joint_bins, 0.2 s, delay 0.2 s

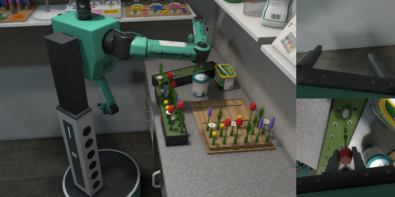R joints 76 48 -72 84 80 -97 31, 665 -345 1122, -1 0 -100, 5 -100 0, 30. L joints 33 4 -137 46 -140 90 -50, 330 286 586, 24 86 -44, 59 -49 -64, 110. Torso joints 798. Base. Camera -894 -1175 1939, 65 52 -56, 62 -79 -2

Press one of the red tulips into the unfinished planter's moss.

124 128 127 127 126 132 127 0 128 128 128 128 128 128 128 255 128 128 128 128
